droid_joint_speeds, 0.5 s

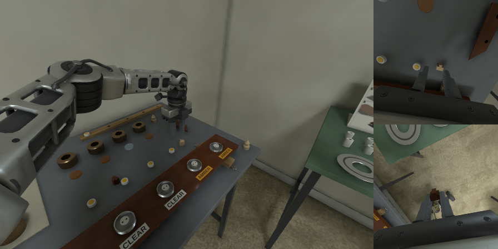R joints 122 50 -117 80 -70 92 56, 495 -331 1017, 0 0 -100, -50 -87 0, 19. L joints 98 31 -115 54 -72 78 89, 584 280 874, -1 0 -100, 93 -36 -1, 34. Torso joints 353. Base. Head 24 33. Camera 122 36 1247, 77 34 -54, 41 -91 0

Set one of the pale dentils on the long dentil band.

[0.00, 0.00, 0.00, 0.00, 0.00, 0.00, 0.00, 1.00, -0.08, -0.11, 0.02, -0.21, 0.02, 0.00, -0.08, 0.69, 0.000, 0.000, 0.000, 0.000, 0.00, 0.00]
